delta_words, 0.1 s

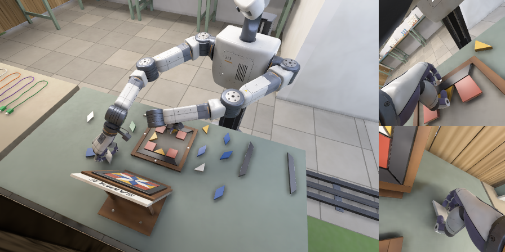R -348 781 438, 0 100 0, -74 0 -67, 15, tips 17 25 106, 17 67 107, 6 44 73, -10 40 65, -22 39 59. L -60 767 610, 5 100 8, -36 9 -93, 18, tips 16 -24 107, 17 -70 108, 6 -43 71, -10 -40 62, -21 -39 56. Base. Camera 786, 2 78 63, 100 -3 0

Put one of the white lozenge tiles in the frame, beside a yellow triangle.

R right 0 close 15t500504498i501494497m500500497r500500498l501500498 L right 0 open 1i500500500m500500504r500499502l500500502 B500500500
